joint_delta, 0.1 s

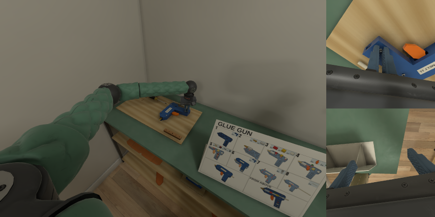R joints 102 81 -89 110 -84 100 -150, 645 -560 1167, 0 0 -100, 0 -100 0, 110. L joints 74 30 -86 84 76 -84 -108, 867 98 856, 0 0 -100, -31 95 0, 8. Torso joints 712. Base. Head 20 40. Camera 144 24 1480, 71 26 -65, 34 -94 -1

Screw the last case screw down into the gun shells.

L514500479499513513223498
